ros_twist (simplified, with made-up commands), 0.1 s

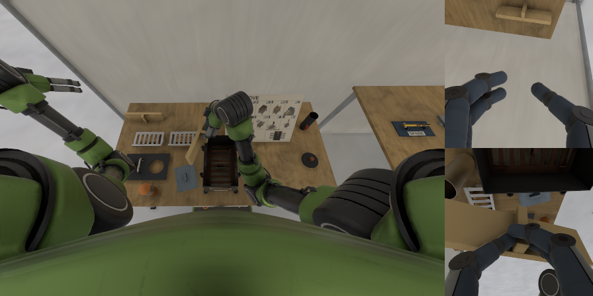R 397 67 345, -9 40 -91, -99 -11 5, 0, tips 0 -10 143, 12 -4 140, -12 14 147. L 529 574 450, 65 -13 -75, 5 99 -13, 30, tips 0 24 145, 12 -23 147, -12 -23 147. Base. Head 0 66. Camera 93 2 870, 41 0 -91, 0 -100 0

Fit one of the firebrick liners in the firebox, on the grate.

right_twist: {linear: {x: -0.118, y: -0.051, z: -0.121}, angular: {x: 0.04, y: -0.01, z: 0.66}}
right_gripper: {position: 0.000}
right_thumb: {thumb_x: 0.000, thumb_y: 0.000, thumb_z: 0.000}
right_index: {index_x: 0.000, index_y: 0.000, index_z: 0.000}
right_middle: {middle_x: 0.000, middle_y: 0.000, middle_z: 0.000}
left_twist: {linear: {x: 0.000, y: 0.000, z: 0.000}, angular: {x: 0.00, y: 0.00, z: 0.00}}
left_gripper: {position: 0.030}
left_thumb: {thumb_x: 0.000, thumb_y: 0.000, thumb_z: 0.000}
left_index: {index_x: 0.000, index_y: 0.000, index_z: 0.000}
left_middle: {middle_x: 0.000, middle_y: 0.000, middle_z: 0.000}
cmd_vel: {linear: {x: 0.000, y: 0.000}, angular: {z: 0.00}}
head: {pan: 0.00, tilt: 0.00}
